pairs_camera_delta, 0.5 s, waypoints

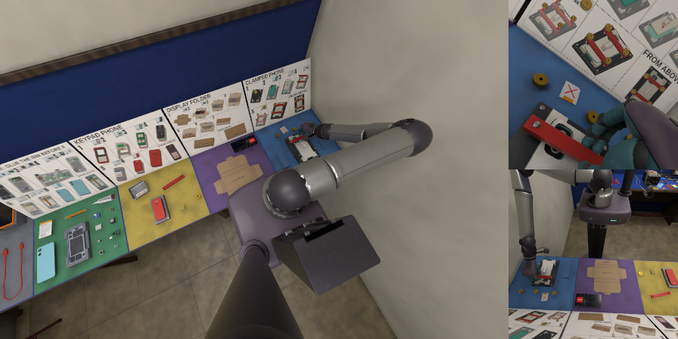R 291 -200 1021, -3 34 94, -39 -87 30, 14, tips 16 32 124, 24 60 125, 6 61 124, -10 43 56, -22 42 51. Base. Camera 933, 0 -36 -93

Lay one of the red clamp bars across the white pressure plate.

position x=+0 y=+3 z=+7 grip=-2 thumb thumb_x=+0 thumb_y=+0 thumb_z=+0 index index_x=+0 index_y=+0 index_z=+0 ring ring_x=+0 ring_y=+0 ring_z=+0 little little_x=+1 little_y=-1 little_z=+1 | base forward=+0 left=+0 turn_left=+0.0
